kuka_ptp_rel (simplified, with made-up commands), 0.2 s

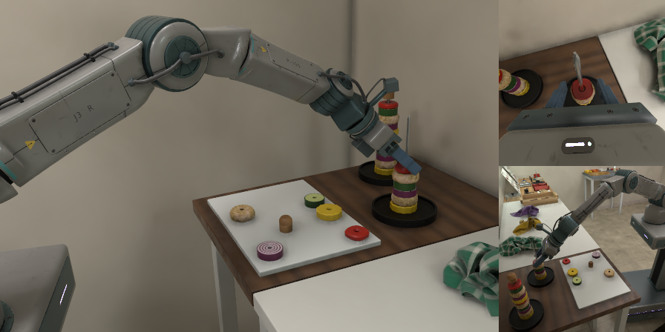R joints -29 63 2 54 -47 31 -118, 815 336 117, 71 -1 -71, 0 -100 1, 58. Torso joints 541. Camera 395 -552 494, 11 93 -36, 99 -14 -6

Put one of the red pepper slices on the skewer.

PTP_REL {A1 -0.01, A2 -0.03, A3 -0.02, A4 0.05, A5 -0.02, A6 -0.02, A7 0.03}
GRIP(70.7)
